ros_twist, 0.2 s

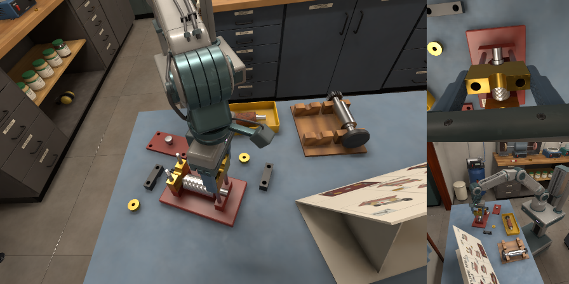R 698 -75 146, 1 -1 -100, 76 -65 1, 72. Camera 947 -120 548, -62 11 -77, 32 94 -12

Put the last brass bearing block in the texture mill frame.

twist: {linear: {x: -0.003, y: -0.002, z: -0.021}, angular: {x: 0.00, y: 0.00, z: 0.00}}
gripper: {position: 0.062}
